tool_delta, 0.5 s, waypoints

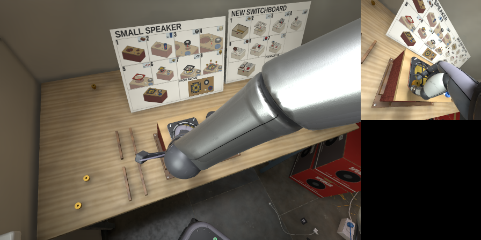R 41 486 208, 0 100 1, 19 -1 98, 10, tips 13 24 103, 13 55 105, 5 38 54, -9 36 48. Base. Camera 630, 8 85 52, 100 -9 0

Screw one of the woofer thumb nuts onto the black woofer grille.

R499499500500500359501t500500501i500500500m500500504r500498504 B500500500
